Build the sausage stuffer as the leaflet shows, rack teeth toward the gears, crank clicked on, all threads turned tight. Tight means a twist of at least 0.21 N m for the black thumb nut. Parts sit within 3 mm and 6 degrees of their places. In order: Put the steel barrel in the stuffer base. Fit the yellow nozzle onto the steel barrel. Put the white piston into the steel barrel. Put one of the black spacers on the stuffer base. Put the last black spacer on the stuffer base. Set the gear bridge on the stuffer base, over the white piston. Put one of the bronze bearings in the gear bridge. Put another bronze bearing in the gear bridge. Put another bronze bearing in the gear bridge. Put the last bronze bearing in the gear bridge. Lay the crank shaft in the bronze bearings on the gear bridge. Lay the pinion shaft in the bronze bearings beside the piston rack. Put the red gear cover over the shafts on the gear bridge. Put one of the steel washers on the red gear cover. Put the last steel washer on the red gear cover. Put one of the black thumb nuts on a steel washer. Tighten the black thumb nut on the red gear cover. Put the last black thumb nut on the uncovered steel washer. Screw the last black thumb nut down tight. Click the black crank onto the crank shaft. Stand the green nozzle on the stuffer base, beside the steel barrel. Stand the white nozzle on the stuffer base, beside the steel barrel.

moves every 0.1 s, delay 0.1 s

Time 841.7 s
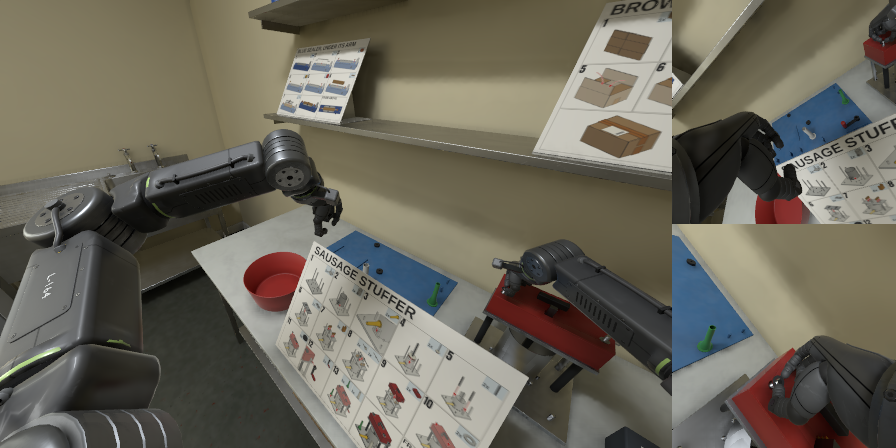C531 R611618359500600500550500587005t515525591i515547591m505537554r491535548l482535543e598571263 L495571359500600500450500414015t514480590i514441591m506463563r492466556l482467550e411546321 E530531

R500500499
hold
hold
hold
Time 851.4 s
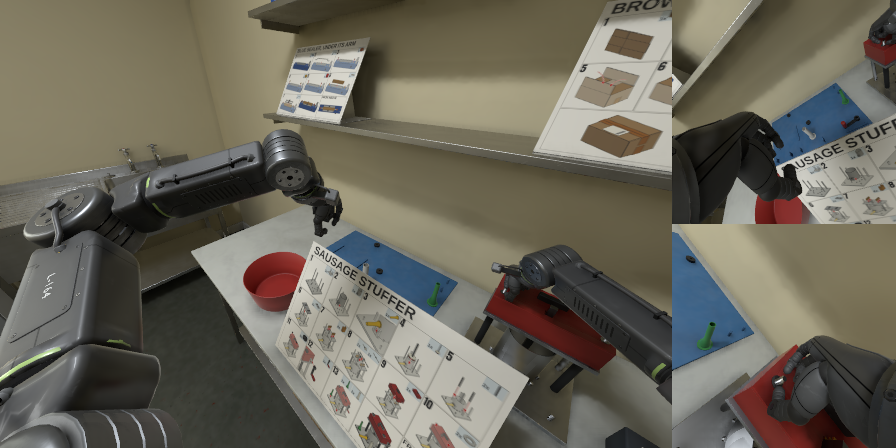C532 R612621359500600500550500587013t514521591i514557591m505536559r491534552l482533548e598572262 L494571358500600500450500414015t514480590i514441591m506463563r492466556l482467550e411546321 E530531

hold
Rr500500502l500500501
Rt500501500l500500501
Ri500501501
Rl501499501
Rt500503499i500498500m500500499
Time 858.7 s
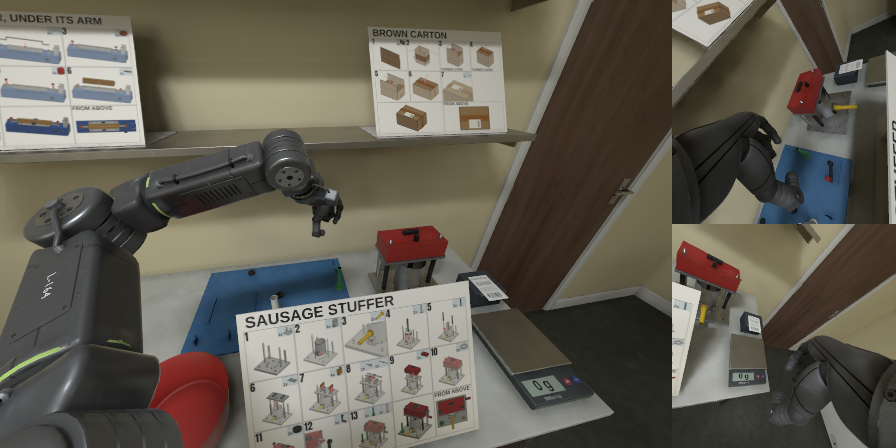C531 R612571291500600500550500587017t514519590i514560591m505537563r491534555l482533550e621540199 L495571359500600500450500414027t513488590i513433591m506463563r492466556l482467550e412546322 E530531

B493511482
hold
hold
hold
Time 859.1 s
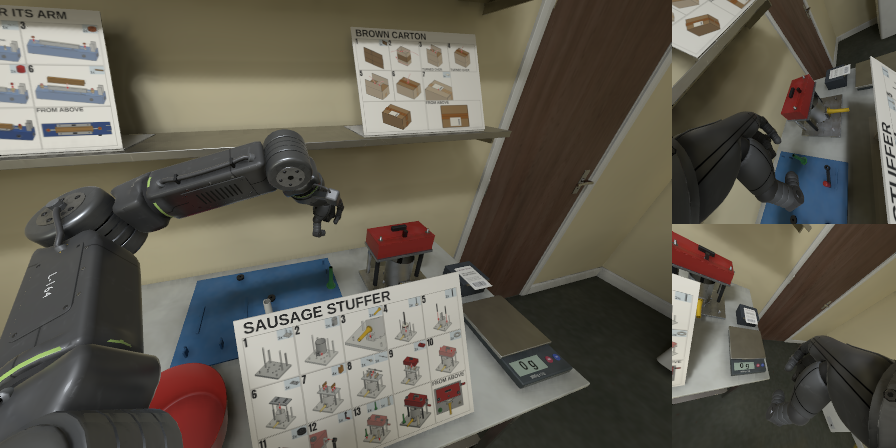C531 R612571291500600500550500587017t514519590i514560591m505537563r491534555l482533550e621540198 L495571359500600500450500414027t513488590i513433591m506463563r492466556l482467550e412546322 E530531

hold
hold
hold
hold
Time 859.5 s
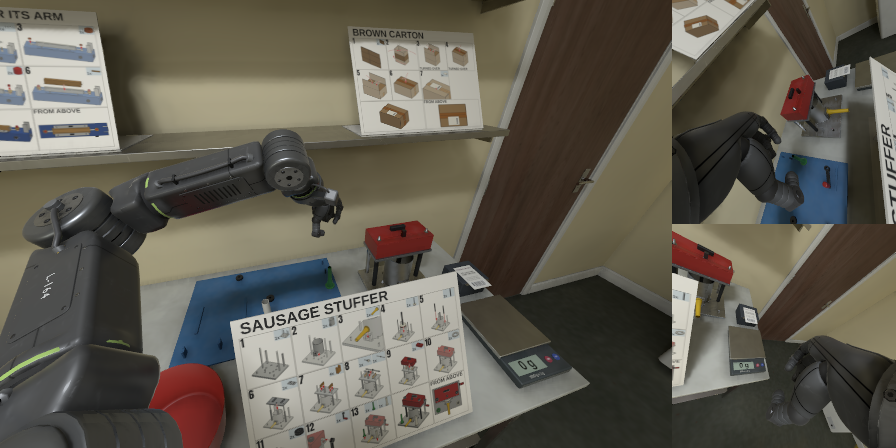C531 R611571291500600500550500587017t514519590i514560591m505537563r491534555l482533550e619540198 L494571358500600500450500414027t513488590i513433591m506463563r492466556l482467550e410546321 E530531

hold
L494509507500498500500e496500497
L486520515500497500500e492505495
L476533526500494500500e486511492
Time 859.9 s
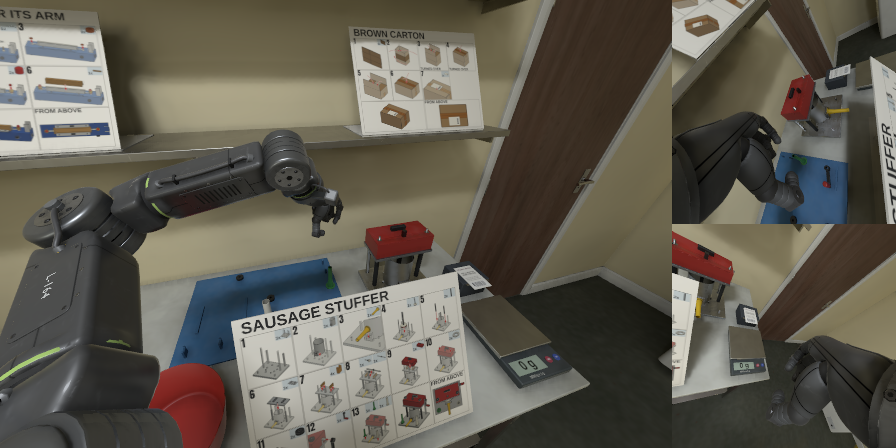C531 R612571291500600500550500587017t514519590i514560591m505537563r491534555l482533550e619540198 L494571359500600500450500413027t513488590i513433591m506463563r492466556l482467550e410546321 E530531

L470543533500493500500
L466549538500492500500
L465551540501492500500
L465552541501491500500
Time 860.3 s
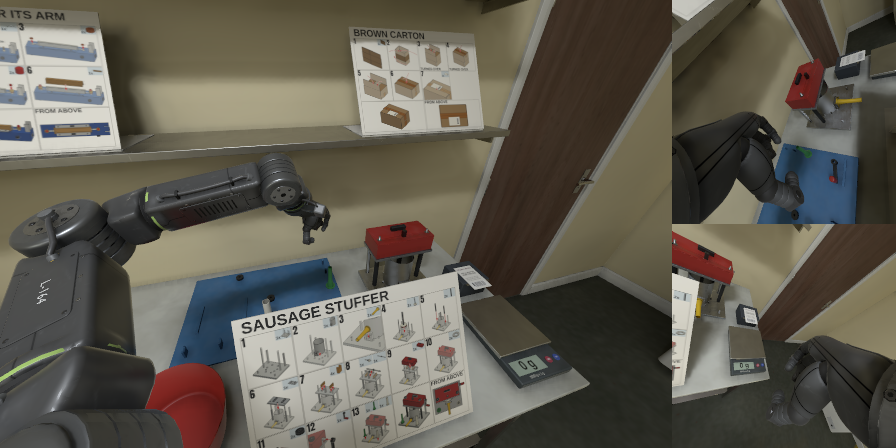C531 R612571291500600500550500587017t514519590i514560591m505537563r491534555l482533550e620540198 L486584369500600499456499410027t513488590i513433591m506463563r492466556l482467550e406551319 E530531

L465552540501491500500
L465552540501491500500
L464552539501491500500
L464554537501491501500
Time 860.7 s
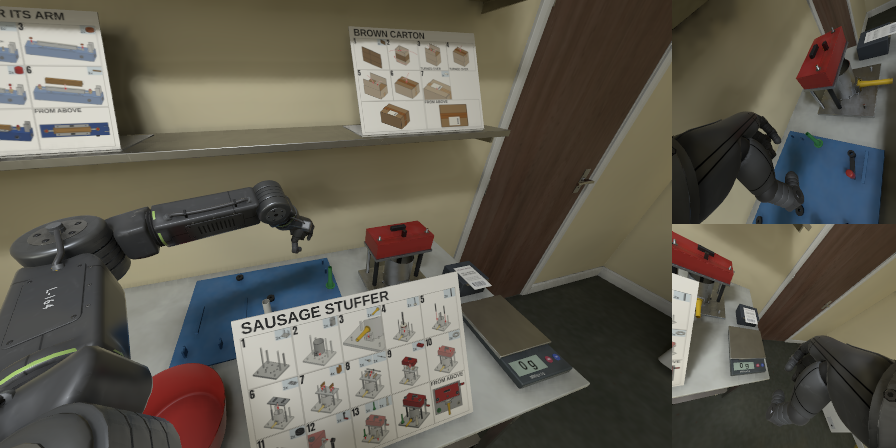C531 R612571291500600500550500587017t514519590i514560591m505537563r491534555l482533550e620540198 L475601382500600499465499406027t513488590i513433591m506463563r492466556l482467550e404556317 E530531

L464556534501491501500
L464558528501491500500
L463561523501490500500
L463562516501489500500
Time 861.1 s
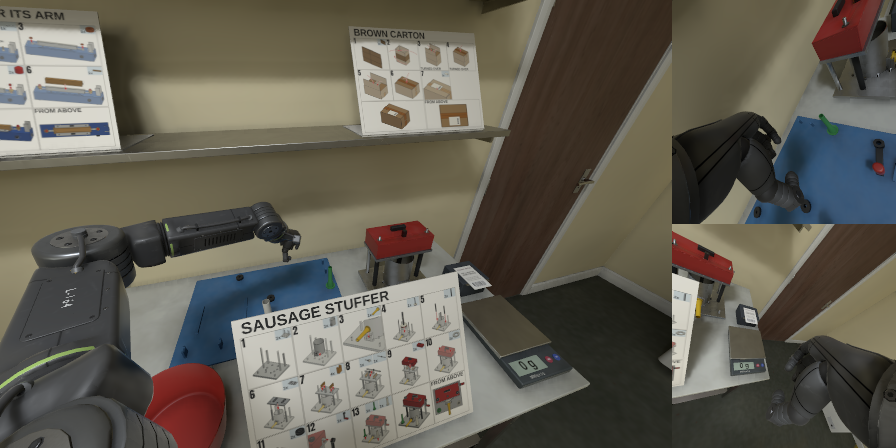C531 R612571291500600500550500587017t514519590i514560591m505537563r491534555l482533550e620540198 L464619394500600499474499403027t513488590i513433591m506463563r492466556l482467550e405560319 E530531

L463564511501489500500e508515506
L464565507501489500500e510517507
L465565505501489500500e512518507
L464565504501489501500e515522508
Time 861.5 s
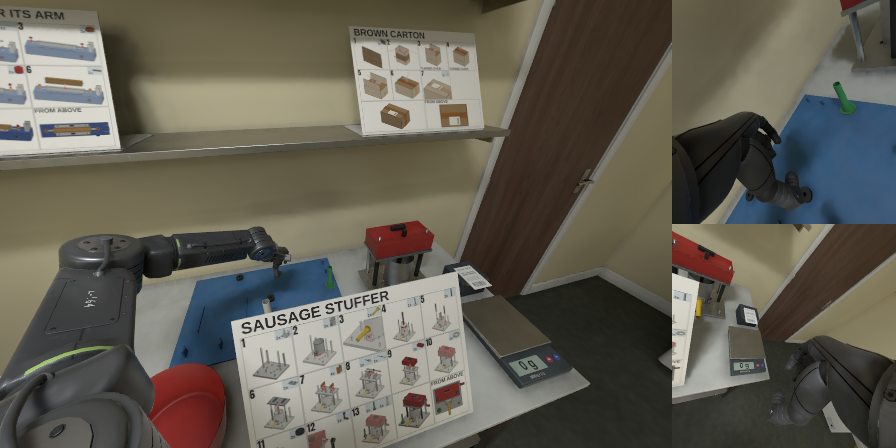C531 R612571291500600500550500587017t514519590i514560591m505537563r491534555l482533550e620540198 L452639399500600499486499401027t513488590i513433591m506463563r492466556l482467550e407565320 E530531

L465564504501490501500e518524508
L469557503501491500500
L475547503501492500500
L484530501
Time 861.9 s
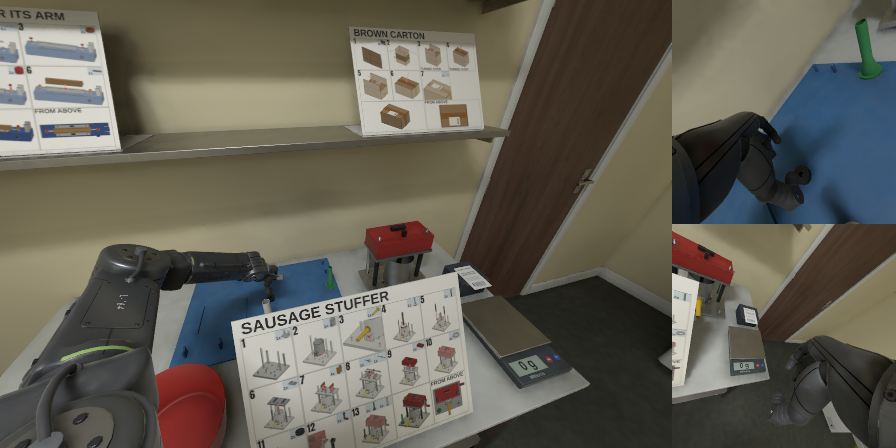C531 R612571291500600500550500587017t514519590i514560591m505537563r491534555l482533550e620540198 L441660401500600499497499400027t513488590i513433591m506463563r492466556l482467550e412572323 E530531

hold
L497505499
hold
hold
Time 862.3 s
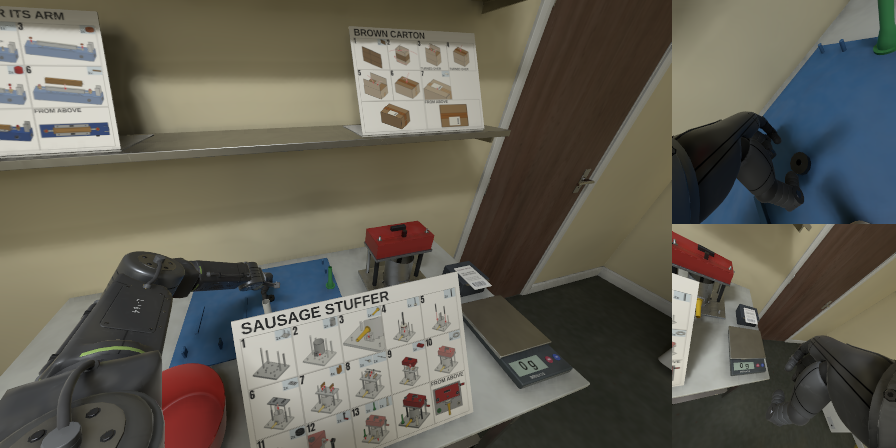C532 R612571291500600500550500587017t514519590i514560591m505537563r491534555l482533550e620540198 L436668401500600500502500400027t513488590i513433591m506463563r492466556l482467550e415577323 E530531

hold
hold
hold
L501499499
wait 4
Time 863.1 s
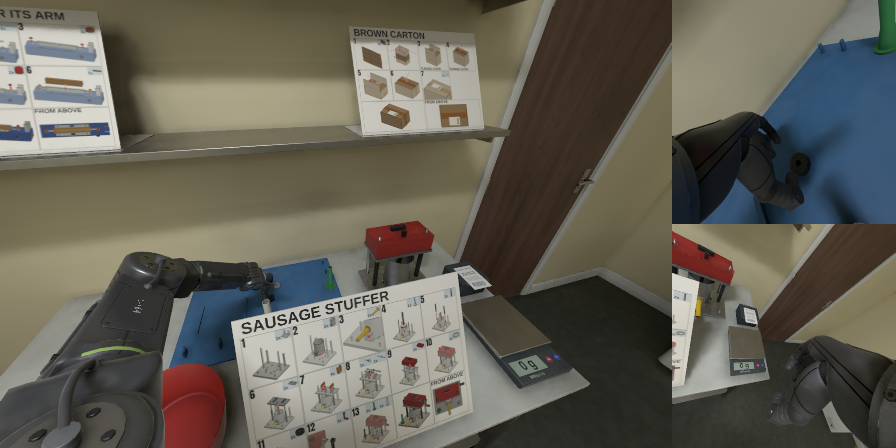C531 R612571291500600500550500587017t514519590i514560591m505537563r491534555l482533550e620540198 L437668401500600500502500400027t513488590i513433591m506463563r492466556l482467550e415577324 E530531

L500499499
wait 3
L499510499
L499519498
L498525498501499500500
L499523498
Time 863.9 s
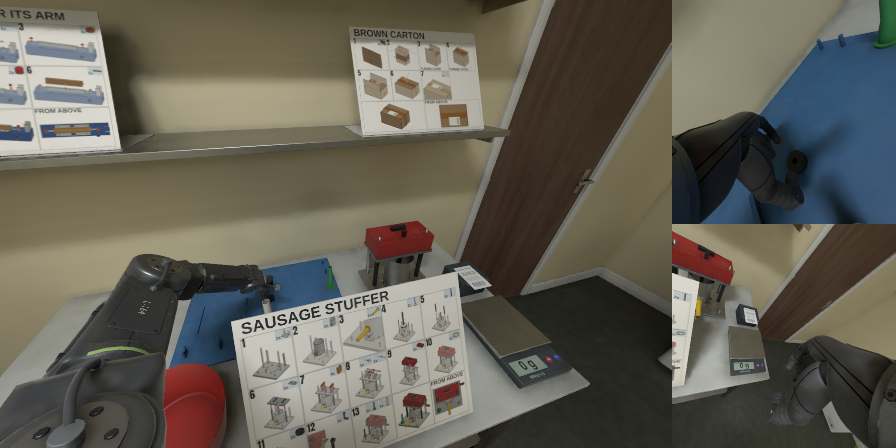C531 R612571291500600500550500587017t514519590i514560591m505537563r491534555l482533550e620540198 L436672401500600500502500400027t513488590i513433591m506463563r492466556l482467550e417578324 E530531

L499515499
L500508499
hold
hold
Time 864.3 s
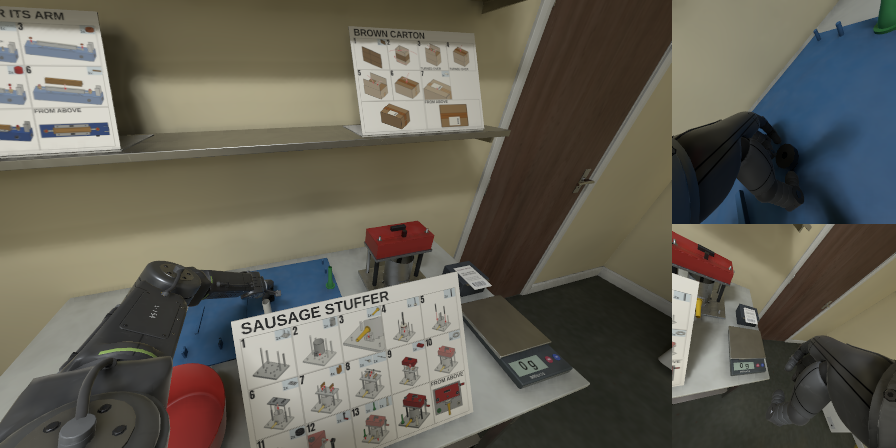C532 R612571291500600500550500587017t514519590i514560591m505537563r491534555l482533550e620540198 L436677401500600500503500400027t513488590i513433591m506463563r492466556l482467550e420583324 E530531

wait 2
L500501498
L500503498
L501505498499501500500
L501506498
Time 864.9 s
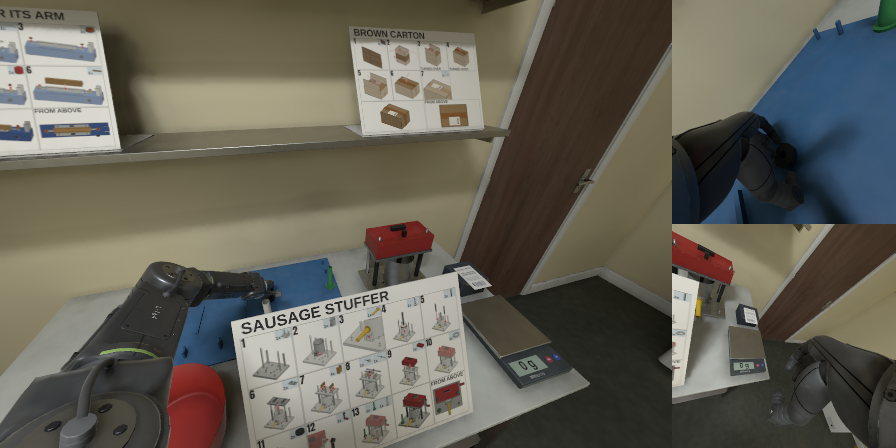C531 R612571291500600500550500587017t514519590i514560591m505537563r491534555l482533550e620540198 L436677401500600501503501400027t513488590i513433591m506463563r492466556l482467550e420583324 E530531

hold
L500499499500500500500
hold
hold
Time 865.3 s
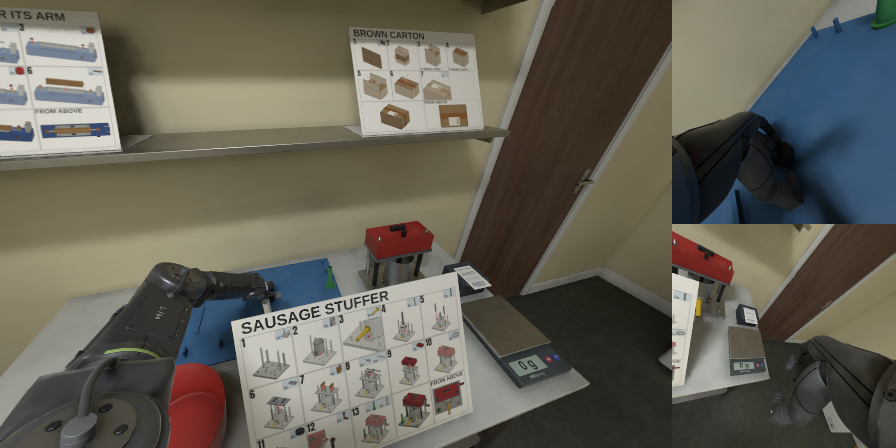C531 R612571291500600500550500587017t514519590i514560591m505537563r491534555l482533550e620540198 L436678402500600500502500400027t513488590i513433591m506463563r492466556l482467550e421584325 E530531

hold
L500499498
Li500499501
Lt500499501i500502501
Lt500496500i500505500
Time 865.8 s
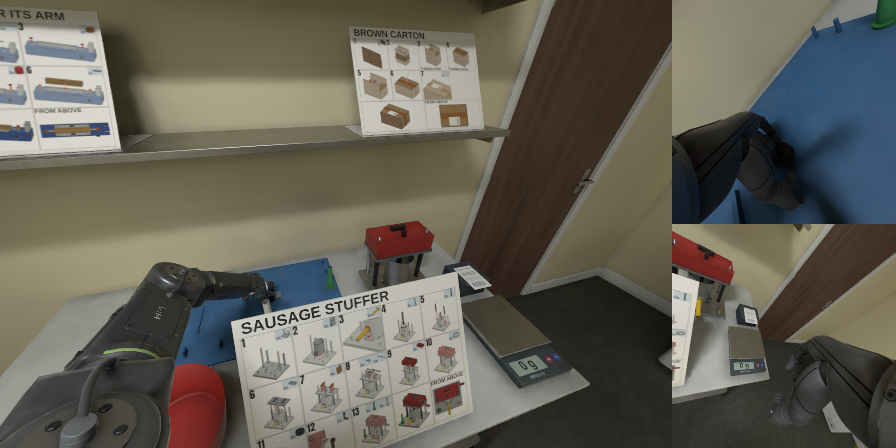C531 R612571291500600500550500587017t514519590i514560591m505537563r491534555l482533550e620540198 L436678401500600500502500400027t513488590i513434591m506463563r492466556l482467550e421584325 E530531

hold
Lt501496500i501505500
Li501505500
Lt500498500i500505500
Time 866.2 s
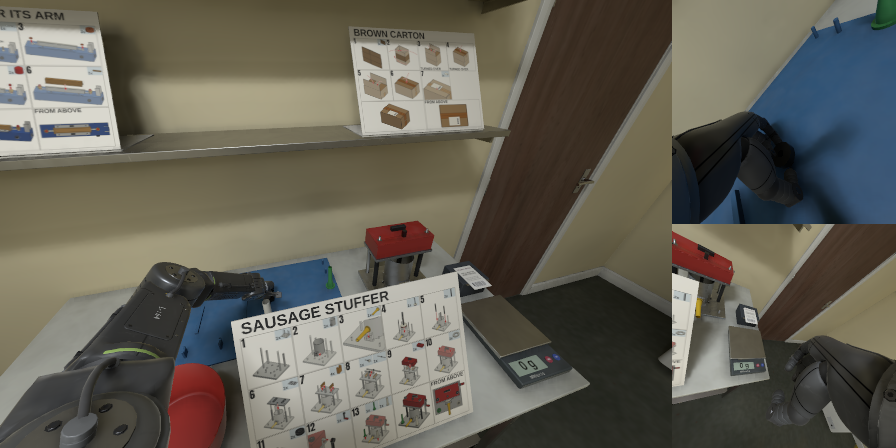C531 R612571291500600500550500587017t514519590i514560591m505537563r491534555l482533550e620540198 L436678401500600500502500400021t513484590i514438591m506463563r492466556l482467550e421584325 E530531

Lt500498500i500505500
Lt500497500i500505500
Li500501500
Lt500498499i500502499m500500499r500500499
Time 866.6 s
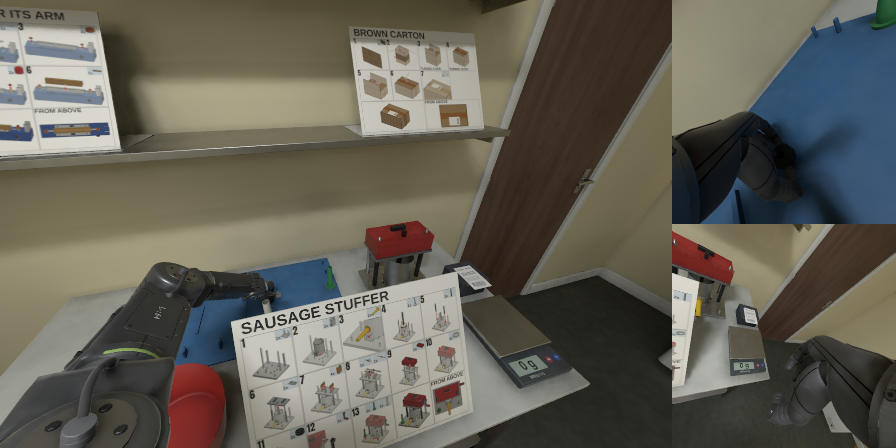C531 R612571291500600500550500587017t514519590i514560591m505537563r491534555l482533550e620540198 L436678401500600500502500400016t514482591i514444592m506463563r492466556l482467550e421584325 E530531

L500500499t500495498i501505498m500500497r500500497l501500498
Lt500493498i501507497
L500500499m500500497
L500501498t501493498i502509497m500500497r500500498l501500498
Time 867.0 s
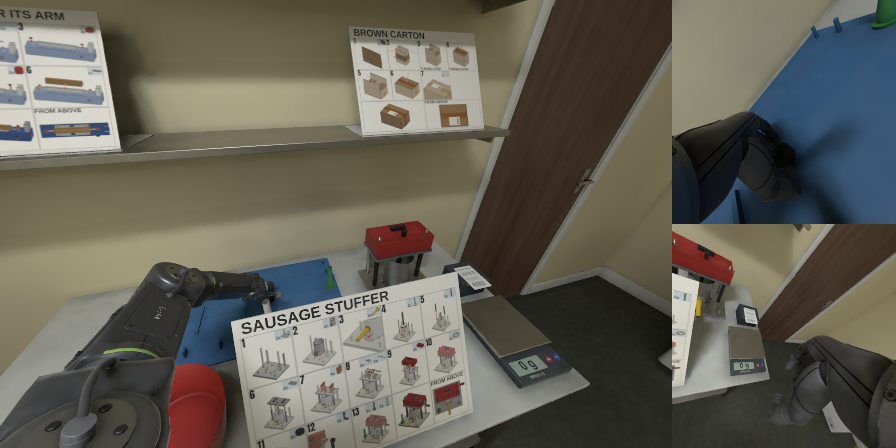C531 R612571291500600500550500587017t514519590i514560591m505537563r491534555l482533550e620540198 L436678401500600500502500400014t514480590i514444591m506463560r492466553l482467549e421584325 E530531

Lr500500498
Lm500500497r500500498l500500498
Lr500500498l500500498
hold
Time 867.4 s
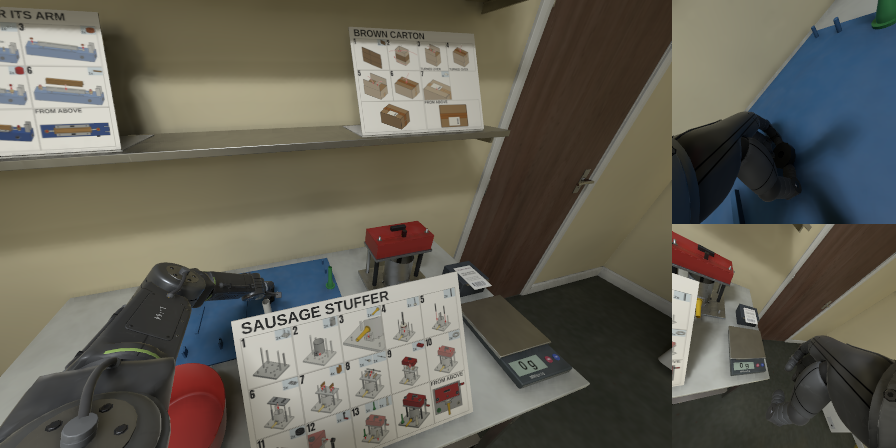C531 R612571291500600500550500587017t514519590i514560591m505537563r491534555l482533550e620540198 L436679401500600500502500400013t514479591i515444591m506463556r492466551l483467546e421584325 E530531

Lm500500498r500500498l500500498
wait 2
L500496499m500499498r500499499l500499499
L501493499
L500489499
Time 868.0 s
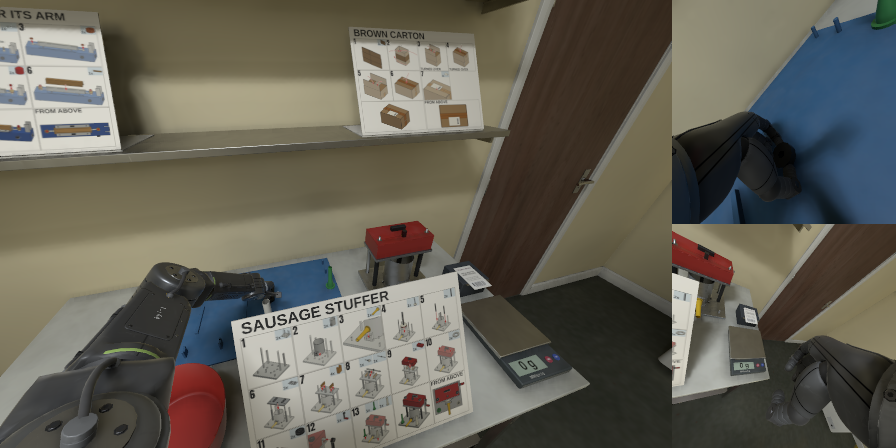C531 R612571291500600500550500587017t514519590i514560591m505537563r491534555l482533550e620540198 L436678401500600500502500400013t514479591i515444592m506463553r492466549l482466544e421584325 E530531

L500487499
L500484498r500499499l500499499
L500484498
L500487498
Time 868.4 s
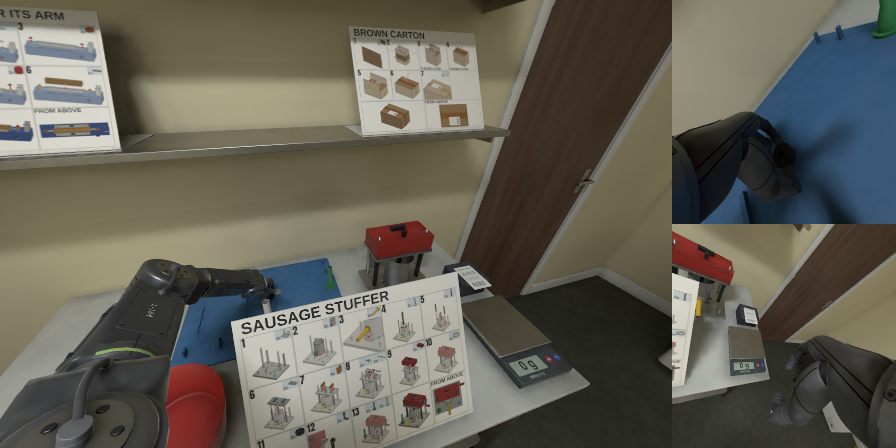C531 R612571291500600500550500587017t514519590i514560591m505537563r491534555l482533550e620540198 L436674401500600500502500400013t514479591i515444592m506462552r492465548l482465543e419582324 E530531

hold
hold
hold
hold
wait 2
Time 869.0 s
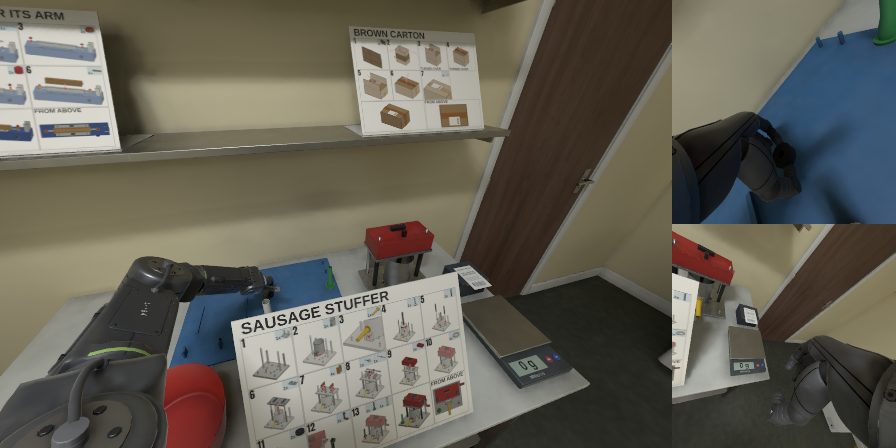C531 R612571291500600500550500587017t514519590i514560591m505537563r491534555l482533550e620540198 L436672401500600500502500400013t514479591i515444592m506462552r492465547l482465543e417580324 E530531

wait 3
L504487498500502500500
L509474498501505500500
L515458498501509500500
L519448497501511500500
L522441496500513500500
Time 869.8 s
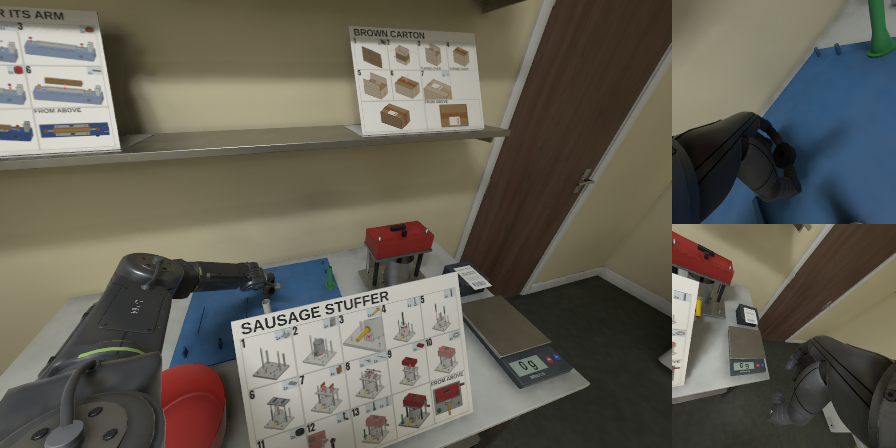C532 R612571291500600500550500587017t514519590i514560591m505537563r491534555l482533550e620540198 L439666401500600501498501400013t514479591i515444592m506462552r492465547l482465543e414576323 E530531

L523439496500513499500
L523438496500514499500e485474492
L523438496500514499500
L524437496500514499500
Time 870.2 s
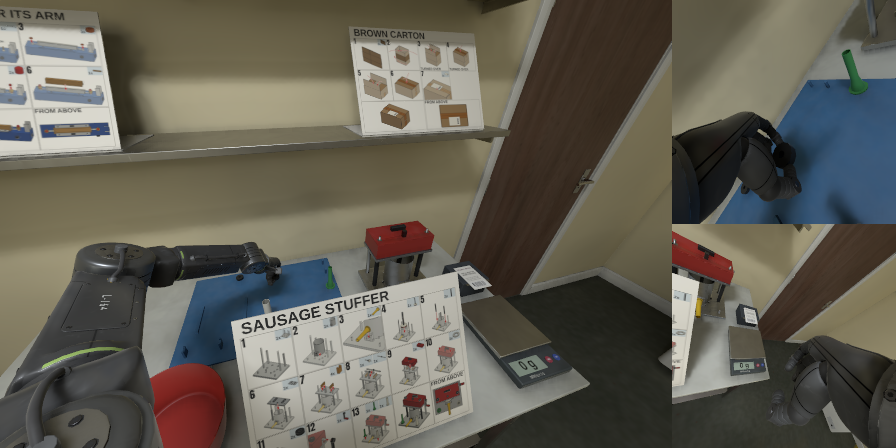C531 R612571291500600500550500587017t514519590i514560591m505537563r491534555l482533550e620540198 L446647401500600501484501401013t514479591i515444592m506462552r492465547l482465543e407568320 E530531

L524437496500514499500
L524437496500514500500
L524437497501514500500
L523437496501514500500
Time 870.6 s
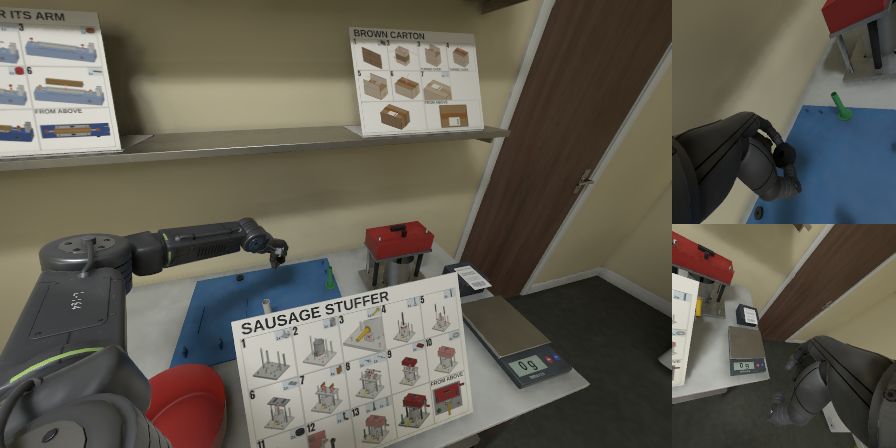C531 R612572291500600500550500587017t514519590i514560591m505537563r491534555l482533550e620540198 L453627400501600502469502405013t514479591i515444592m506462552r492465547l482465543e404562318 E530531

L522438497500513499500
L520444497500512499500
L517454497500510499500
L511470497
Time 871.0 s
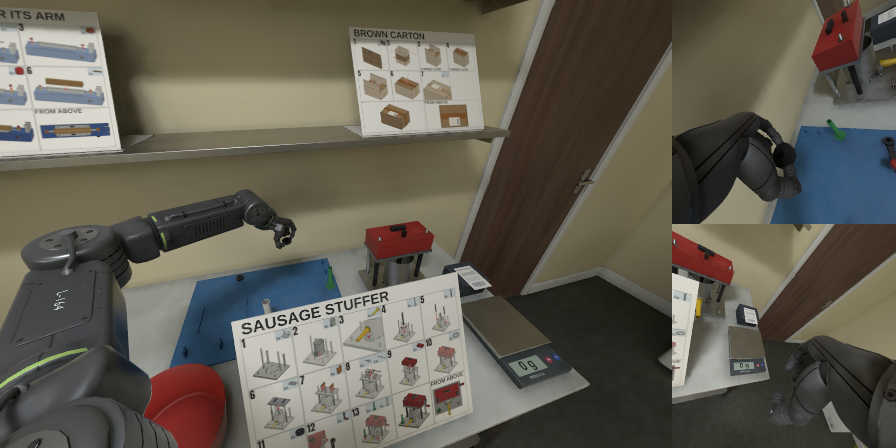C531 R612572291500600500550500587017t514519590i514560591m505537563r491534555l482533550e620540198 L460608399501600502456503410013t514479591i515444592m506462552r492465547l482465543e404559318 E530531

hold
hold
L500497499500501500500
hold
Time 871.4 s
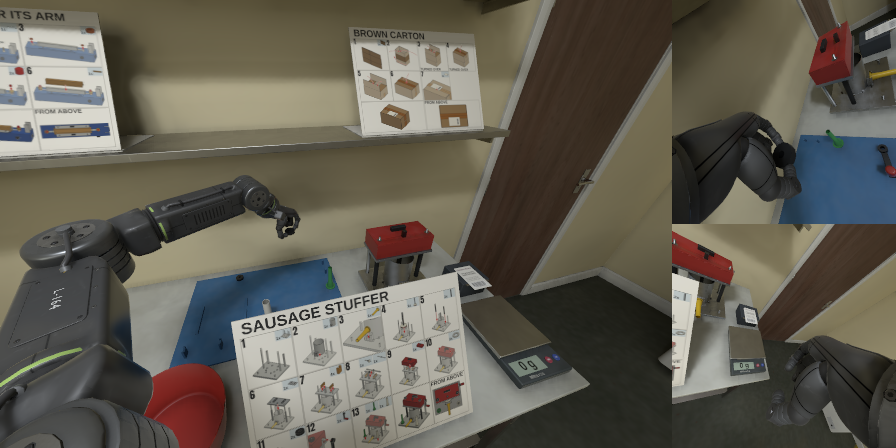C531 R612572291500600500550500587017t514519590i514560591m505537563r491534555l482533550e620540198 L463600399502600502451503413013t514479591i515444592m506462552r492465547l482465543e405557318 E530531

L500499499
hold
B503497500
B510490500
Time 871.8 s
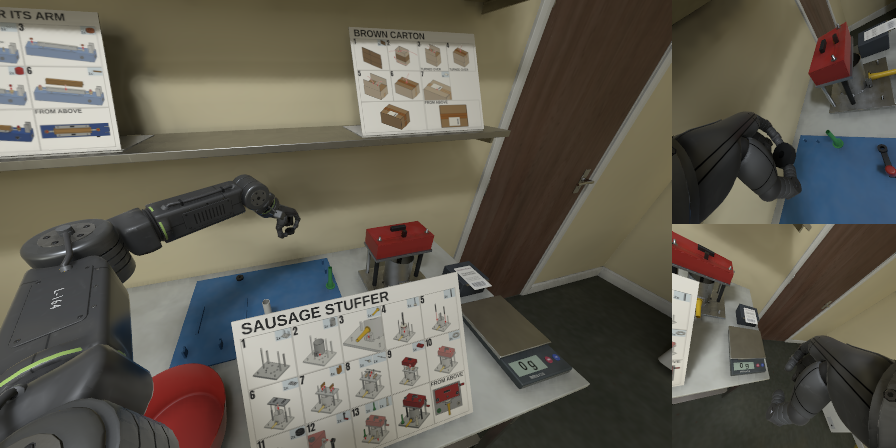C531 R612572291500600500550500587017t514519590i514560591m505537563r491534555l482533550e620540198 L463600399502600502450503413013t514479591i515444592m506462552r492465547l482465543e405557318 E530531

B520479501
B529469502
B536462502
B540458502
